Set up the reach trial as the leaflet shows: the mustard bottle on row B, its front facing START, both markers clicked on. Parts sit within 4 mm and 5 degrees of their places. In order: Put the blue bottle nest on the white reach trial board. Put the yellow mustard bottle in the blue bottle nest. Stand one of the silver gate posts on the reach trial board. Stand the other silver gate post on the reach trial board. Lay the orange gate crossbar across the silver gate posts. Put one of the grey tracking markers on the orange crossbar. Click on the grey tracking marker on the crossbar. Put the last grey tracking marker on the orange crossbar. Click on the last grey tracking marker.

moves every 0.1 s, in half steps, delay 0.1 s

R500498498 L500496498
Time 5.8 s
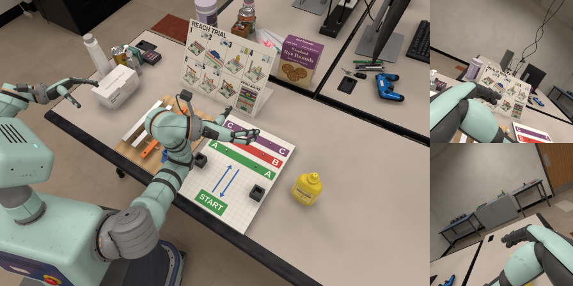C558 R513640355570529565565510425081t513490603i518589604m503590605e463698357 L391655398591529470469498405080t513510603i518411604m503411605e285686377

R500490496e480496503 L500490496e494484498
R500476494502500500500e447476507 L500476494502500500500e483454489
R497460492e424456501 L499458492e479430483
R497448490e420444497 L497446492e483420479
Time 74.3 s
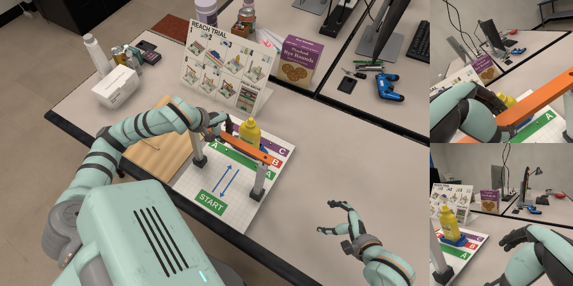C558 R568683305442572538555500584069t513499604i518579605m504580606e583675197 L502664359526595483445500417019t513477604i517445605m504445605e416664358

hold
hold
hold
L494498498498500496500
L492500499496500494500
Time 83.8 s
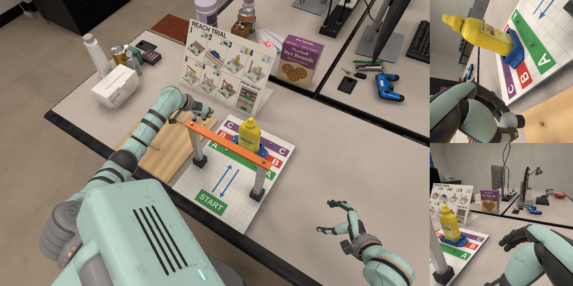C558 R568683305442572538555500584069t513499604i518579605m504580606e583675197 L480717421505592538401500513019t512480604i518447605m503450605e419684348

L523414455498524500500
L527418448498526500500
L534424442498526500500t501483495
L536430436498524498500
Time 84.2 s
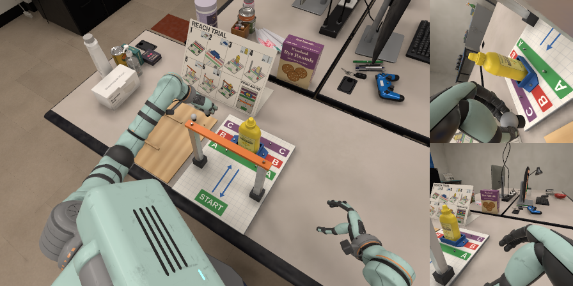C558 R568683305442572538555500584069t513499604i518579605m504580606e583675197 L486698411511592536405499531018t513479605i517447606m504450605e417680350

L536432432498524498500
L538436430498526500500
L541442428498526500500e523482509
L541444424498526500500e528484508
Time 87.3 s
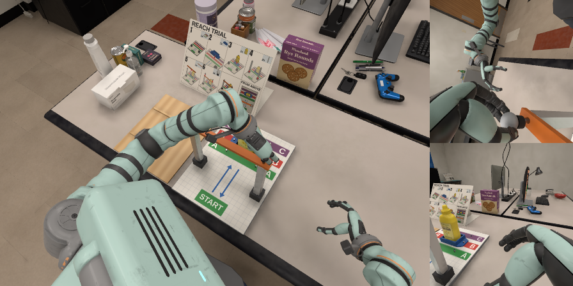C558 R568683305442572539555500584069t513499604i518579605m504580606e583675197 L528660340529593525434500575019t512480604i518447606m504450605e445663354

L498500498
L498504498
L496506498
L496508498
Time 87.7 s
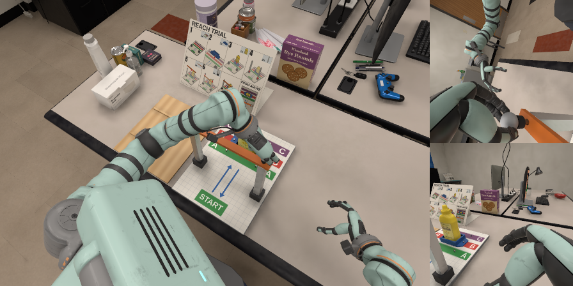C558 R568683305442572539555500584069t513499604i518579605m504580606e583675197 L528661340527594522434501575019t512480604i518447606m504450605e446663353

L498508500
L498508500
L496506500
hold
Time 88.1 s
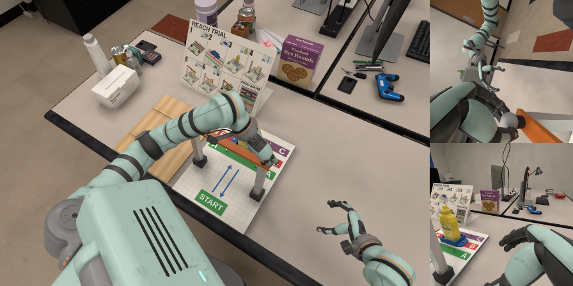C558 R568683305442572539555500584069t513499604i518579605m504580606e583675197 L529664340527594522434501575019t512480604i518447606m504450605e445665353

Lt502486497i500509497
Lt502484496i500510496m500505497
Lt502482495i499511496m500506497
Lt501491499i499505499m500503499
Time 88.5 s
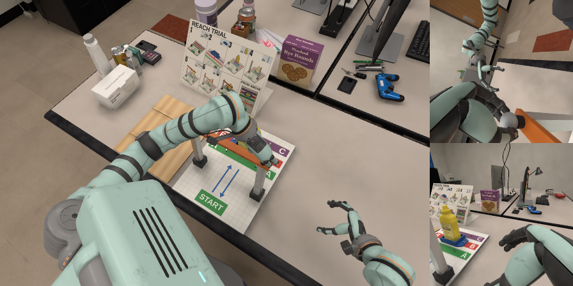C558 R568683305442572539555499584069t513499604i518579605m504580606e583675197 L528664340527594522434501575019t512480604i518447605m504450605e445665353

Lt501500500i500500501m500500501
Lt500501500i500499500m500499500
Lt500502500i500498500m500498500
Lt500502500i500498500m500497500
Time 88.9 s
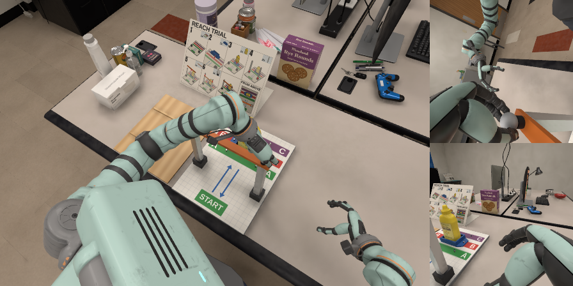C558 R568683305442572539555499584069t513499604i518579605m504580606e583675197 L528664340527594522434501575021t512481605i518446606m503449606e445665353

Lt500502500i500497500m500497500
Lt501505500i500493500m500490500
Lt501502500
Lt501500500i500496500m500494500
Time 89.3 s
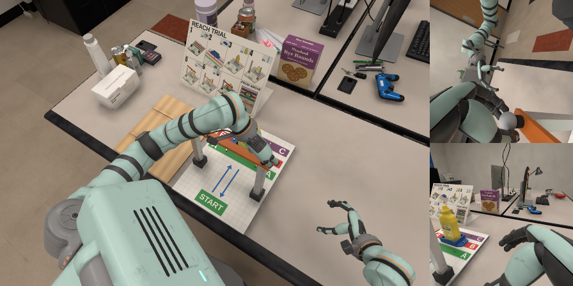C558 R568683305442572538555500584069t513499604i518579605m504580606e583675197 L528664340527594522434501575028t512484605i518442606m503444606e445665353

Lt500498500
Lt500498500
hold
L498492500496500504500
L496482502489500511500
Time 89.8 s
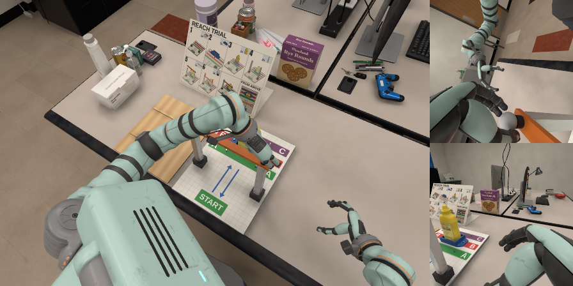C558 R568683305442572538555500584069t513499604i518579605m504580606e583675197 L528664340527594522434501575033t513484605i518438606m503438606e445665353

L496476504487500517500
L496474504485500519500
L496480502487500513500
hold
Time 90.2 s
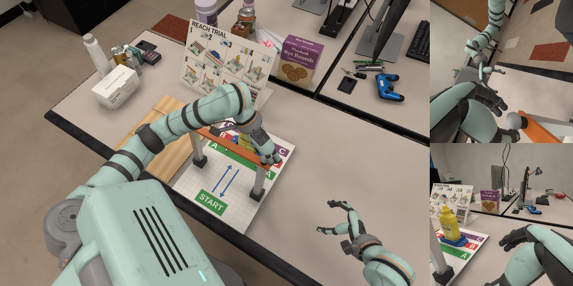C558 R568683305442572539555499584069t513499604i518579605m504580606e583675197 L528660340516598513434501575032t513483605i518438606m503438606e447656355

L496496500
hold
hold
Lt500495500i500507500m500506500
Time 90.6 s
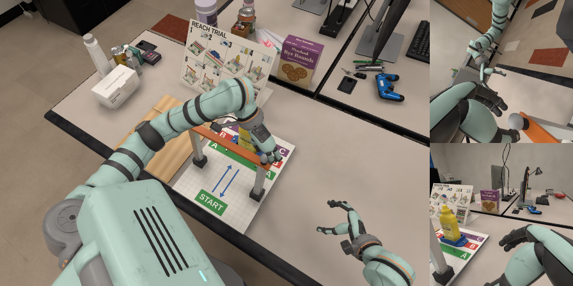C558 R568683305442572539555500584069t513499604i518579605m504580606e583675197 L528659340514599510434501575032t513483605i518438606m503438606e448655355

L496494498502500502500
Lt500495500i500507500m500506500
Lt500495500i500508500m500506500
Lt500495500i500507500m500506500
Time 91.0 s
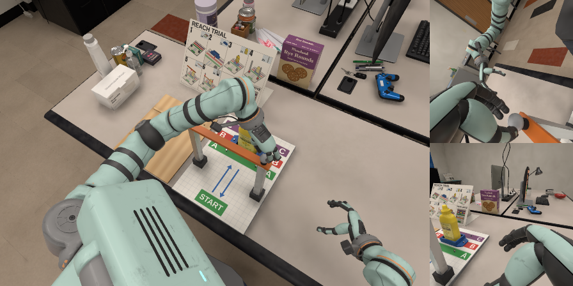C558 R568683305442572539555500584069t513499604i518579605m504580606e583675197 L528659340513599511434500575020t513478605i518445606m503445606e448654355

Lt500496500i500508499m500506500
Lt500495500i500508500m500506500
L498500498t500495500i500507500m500506500
L498504498t500495500m500506500
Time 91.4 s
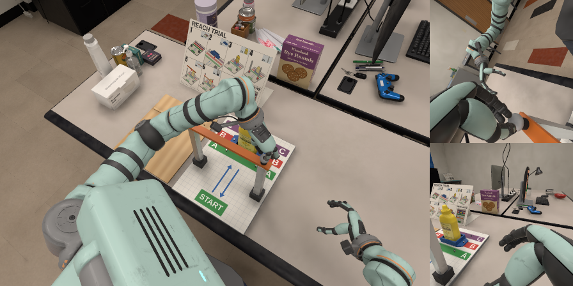C558 R568683305442572539555500584069t513499604i518579605m504580606e583675197 L528659340513599511434500575007t513473605i518454606m503452606e448654355

L496506500t500495500m500505499
L496506500t500495500
L496508500t500494499e502514496
L498512502t500492497i499505498m500503499e504518494
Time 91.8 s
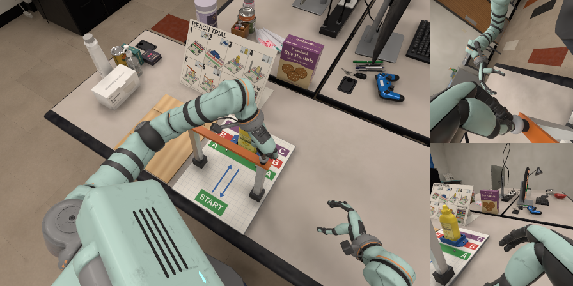C558 R568683304442572539555499584069t513499604i518579605m504580606e583675197 L527660340513599511434500575000t513469605i518459605m503457605e447655355

L498516502t501492497
L498518504
L498498502500500500500
hold
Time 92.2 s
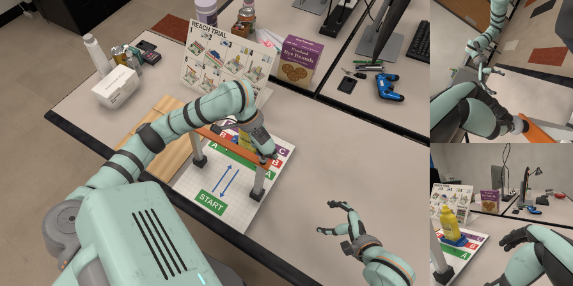C558 R568683304442572539555499584069t513499604i518579605m504580606e583675197 L527660340513598511434500575000t512469605i517461604m503457605e448656355

Li500502499
Lt502491497i500502499m501501499
Lt502490497i500503499m501502499
Lt502489496
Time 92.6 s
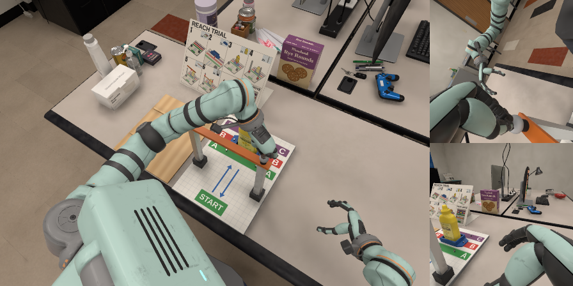C558 R568683305442572539555500584069t513499604i518579605m504580606e583675197 L528660340513598511434500575000t512468604i517462604m504459604e448656355

L498498502t502489496i500504498
L496486506t502495498i500498500m499496500
L489474511500498500500t501509501i500485502m499489501
L474482530502494500500t501519501i501481501m500480501
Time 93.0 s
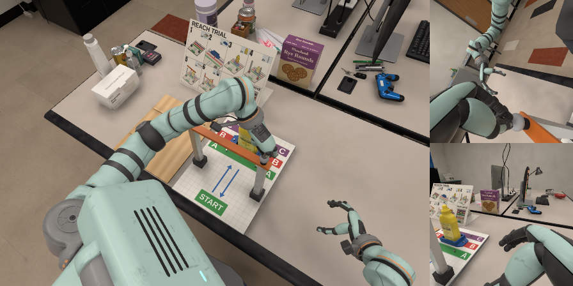C558 R568683305442572538555500584069t513499604i518579605m504580606e583675197 L527658341513599511434500575000t512466604i518458605m504458604e448655355

L457500553504488500500t500520501i500480500m500479501
L446518569504482498500i500486499
L441530576504476498500e439534508
L441538578504474498500e442538502
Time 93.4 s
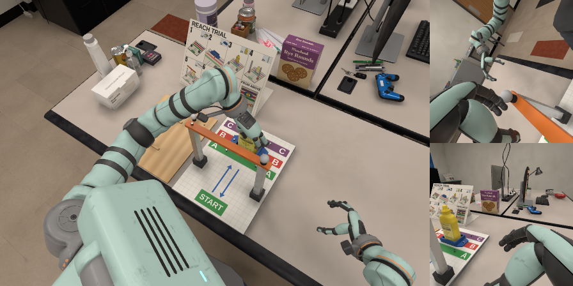C558 R568683305442572539555499584069t513499604i518579605m504580606e583675197 L518660354512598515426499567036t513485605i518437605m503436605e439655358

L443540577506474498500e444536498
L445542575506474498500
L445544573506474498500
L443544575506474498500
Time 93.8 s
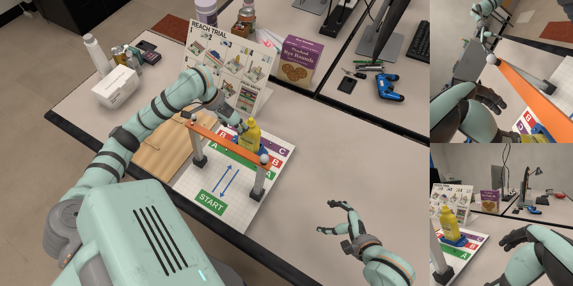C558 R568683305442572539555499584069t513499604i518579605m504580606e583675197 L506670372510597521414498551039t512487605i518435605m503435605e426664358

L443544575506474498500
L445546573506472500500e467534486
L447548573508472501500
L447548573508474499500
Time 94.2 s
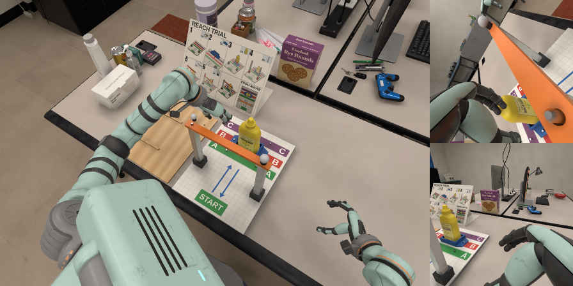C558 R568683305442572539555500584069t513499604i518579605m504580606e583675197 L493681389506596526405498531039t512487605i518435605m503435605e416671355

L447548573506474498500
L449552571506474498500
L450556569508474499500
L452558567508472499500
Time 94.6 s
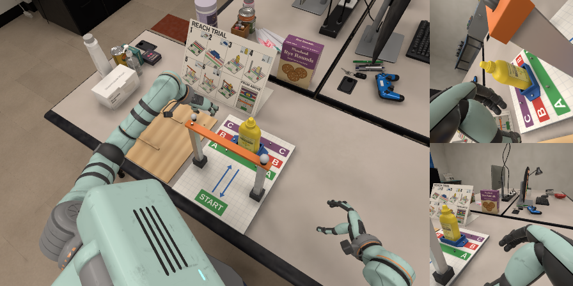C558 R568683305442572539555499584069t513499604i518579605m504580606e583675197 L481693405502595531401498512039t512487605i518435605m503435605e410677352

L456562565506472498500
L458568561506474498500
L462570558508474499500
L471568546508478499500
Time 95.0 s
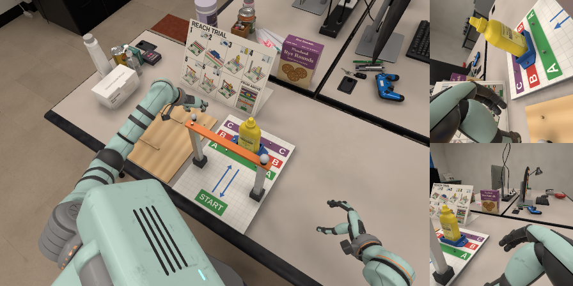C558 R568683305442572539555499584069t513499604i518579605m504580606e583675197 L471708420496594535400499491039t512487605i518435605m503435605e408681349

L480564531506486498500
L491550519504492498500
L497536510
L500518504
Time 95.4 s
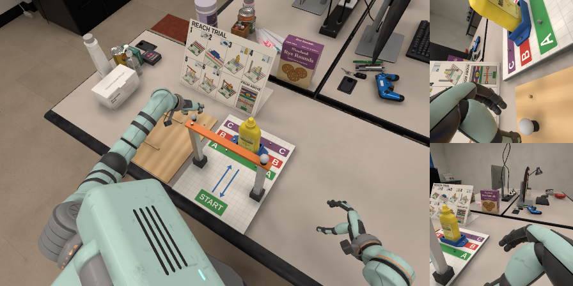C558 R568683305442572539555499584069t513499604i518579605m504580606e583675197 L467721427493593537402500482039t512487605i518435605m503435605e410685347

hold
hold
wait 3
L502496498
hold
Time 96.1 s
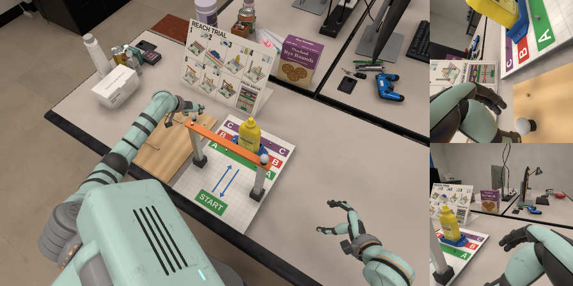C558 R568683305442572538555500584069t513499604i518579605m504580606e583675197 L467723428493593537402500482039t512487605i518435605m503435605e411685346

hold
hold
L498506500
L498516504
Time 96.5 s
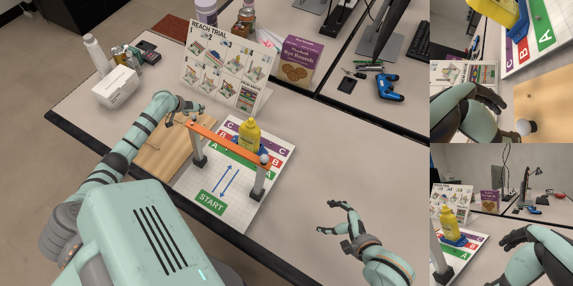C558 R568683305442572538555500584069t513499604i518579605m504580606e583675197 L468723428493593537402500482039t512487605i518435605m503435605e411685347

L498524508
L495528510
L496524508500498500500
L498518506
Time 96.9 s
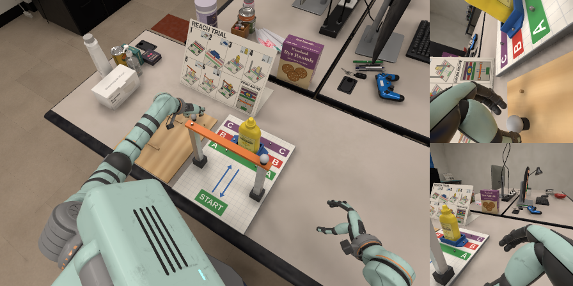C558 R568683305442572538555500584069t513499604i518579605m504580606e583675197 L467729430493593537402500481039t512487605i518435605m503435605e414685347

L498512504
L498506502500500500500
L498502500
hold
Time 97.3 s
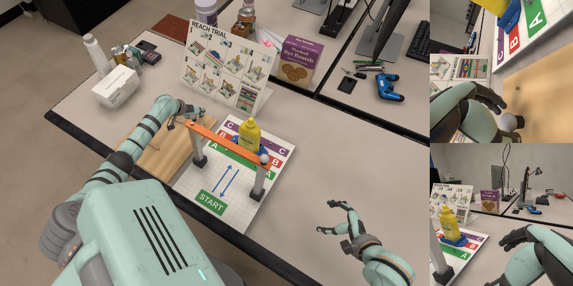C558 R568683305442572538555499584069t513499604i518579605m504580606e583675197 L467732431493593537402500481039t512487605i518435605m503435605e416684347

hold
Lt500496500i500502500m500503500
Lt500494500i500505500m500505500
Lt500494500m500505500
Lt500495500i500505500m500505500
Lt500495500i500504500m500505500
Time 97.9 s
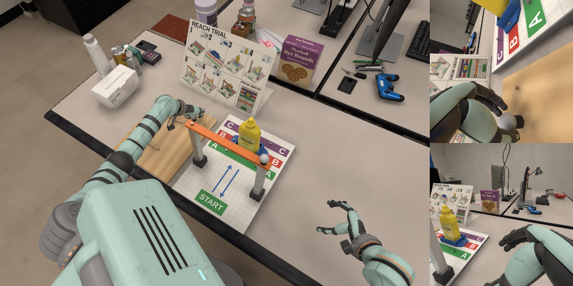C558 R568683305442572538555500584069t513499604i518579605m504580606e583675197 L467732431493593537402500481030t513482605i518439605m503439605e416684347

Lt500495500i500504500m500505500
Lt500501500i500504500m500505500
Li500504500m500505500
Li499500500
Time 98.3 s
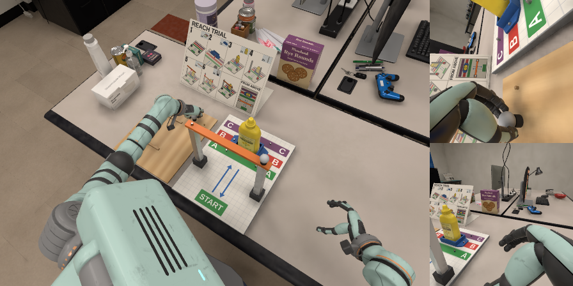C558 R568683305442572538555499584069t513499604i518579605m504580606e583675197 L467732431493593537402500481023t512479605i518443605m503444606e416684347

Lt501490498i500502499m500501499
Lt501483496i500506498m500501499
hold
L498494498t501487497m500504499
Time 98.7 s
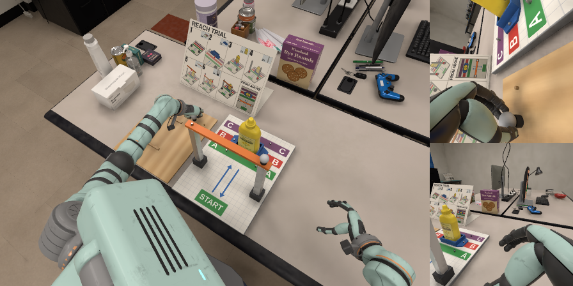C558 R568683305442572538555500584069t513499604i518579605m504580606e583675197 L467732431493593537402500481021t513478604i518445605m503446605e416684347

L498482500t501488497m500504498
L500468498i499507498
L501448492500504500500
L499428484500508500500
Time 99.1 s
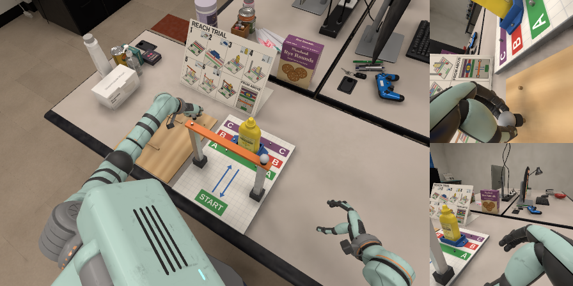C558 R568683305442572538555500584069t513499604i518579605m504580606e583675197 L467729431493593537402500481020t512478604i518445605m503446605e415684348

L502414470500516500500e478492503
L503408458500524500500t502486496i499508498m501504499e478490503
L503408452498526500500t502484495i499509497m501505498
L505410446498526500500i499510497
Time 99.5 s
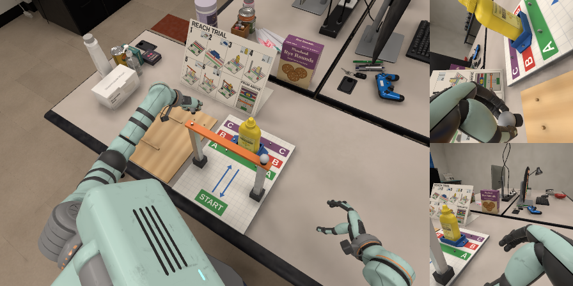C558 R568683305442572538555499584069t513499604i518579605m504580606e583675197 L468712425497592538400500492020t513477604i518445605m503446605e409682348

L506412442498526498500i500510497
L506414440498526498500
L506414438498526500500
L506416436498526500500
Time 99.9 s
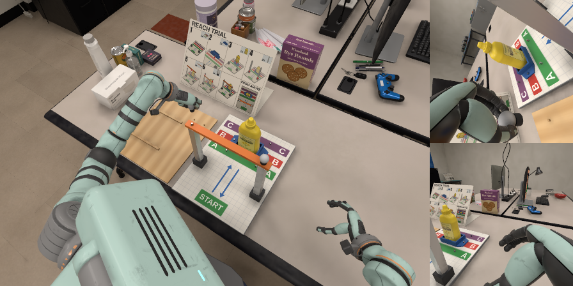C558 R568683305442572538555500584069t513499604i518579605m504580606e583675197 L470692413504592538401500512019t513477604i518445605m504446605e402678349

L506418436498526500500
L506416434498528500500
L506418432498528500500
L506420432498526500500e495458516
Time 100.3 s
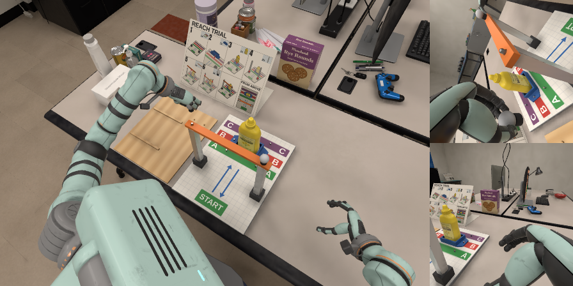C558 R568683305442572538555500584069t513499604i518579605m504580606e583675197 L471674398511592537405499532019t513477604i518445605m504446605e397670352

L508422430498526500500e499458516
L509430426498526500500e499458514
L506456432498520500500
L506484442496514498500
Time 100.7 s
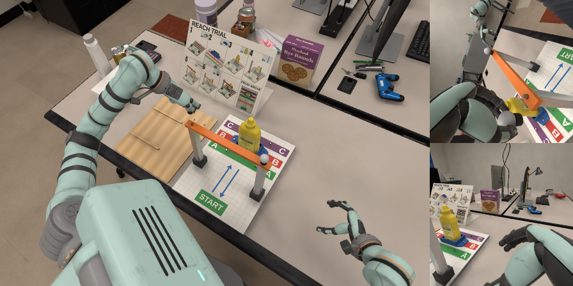C558 R568683305442572538555500584069t513499604i518579605m504580606e583675197 L474658383518592534413499549019t513477604i518445605m504446605e396660356

L504510464496510498500
L501524488
L498518498t500487497i499509498
Lt500490497i499507498m500504499
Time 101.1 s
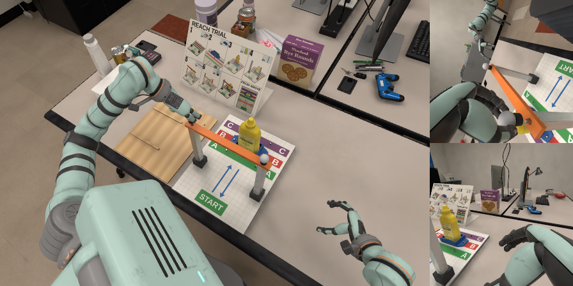C558 R568683305442572538555500584069t513499604i518579605m504580606e583675197 L475660375521593531417500555019t513477604i518445605m504446605e395662355

hold
Lt500489497
Lm500503499
L502498500506502502500
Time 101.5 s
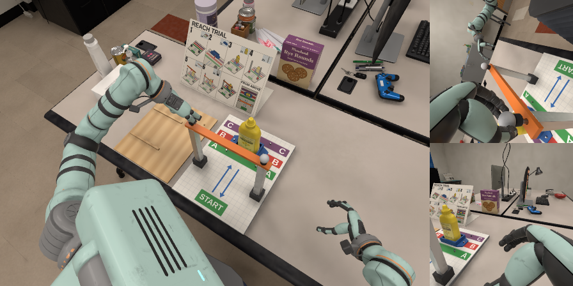C558 R568683305442572538555499584069t513499604i518579605m504580606e583675197 L475661375521593531417500555020t513478604i518445605m503446605e395662354

L504500500510502505500
L502504498506502504500
L500508498
L498508498
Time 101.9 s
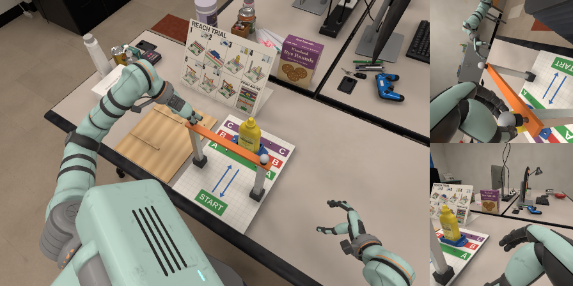C558 R568683305442572538555500584069t513499604i518579605m504580606e583675197 L476661375519592535418496556020t513478604i518445605m503446605e395662355

L498508498
L498510500
L498510500t502487497i500507498m501505498
L498504500t501489498
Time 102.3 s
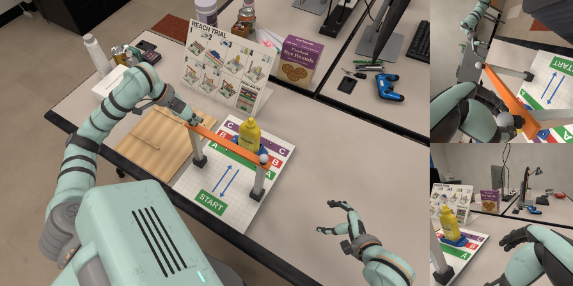C558 R568683305442572539555499584069t513499604i518579605m504580606e583675197 L476664375519592535418495557019t512477604i518445605m503445605e395663354

hold
Li499506499m500504499
L498498498t501489497
hold
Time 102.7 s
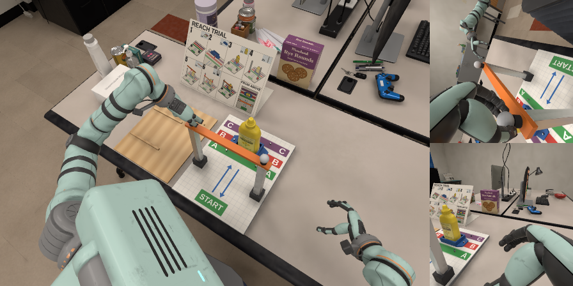C558 R568683305442572539555499584069t513499604i518579605m504580606e583675197 L476665375519592535418496557019t512477605i518446605m504446605e395664354

hold
Lt500495499i500503499m500502499
Lt500501500i500501500m500501500
Lt500501500i500499500m500499500
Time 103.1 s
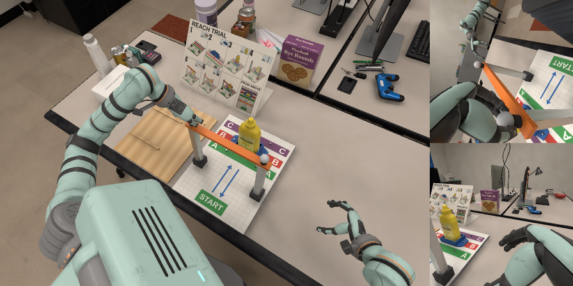C558 R568683305442572538555500584069t513499604i518579605m504580606e583675197 L476665375519592535418496557019t512477604i517445605m503445605e395664354

Lt500501500i500498500m500498500
Lt500502500i500497500m500497500
Lt500503500i500497500m500497500
Lt500504500i500496500m500495500
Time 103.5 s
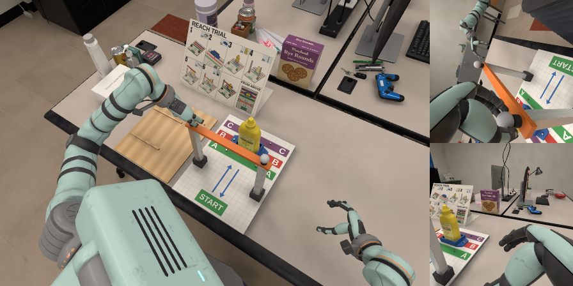C558 R568683305442572538555500584069t513499604i518579605m504580606e583675197 L476665375519592535418496557023t512480605i518444605m503443605e395664354

Li500496500
hold
hold
Lt501500500
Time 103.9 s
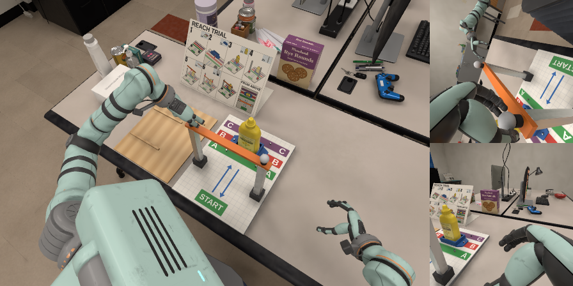C558 R568683305442572538555500584069t513499604i518579605m504580606e583675197 L476665375519592535418496557032t512483605i518439605m503439605e395664354

hold
L498492500496500504500
L498480500485500509500
L498472502475498512500
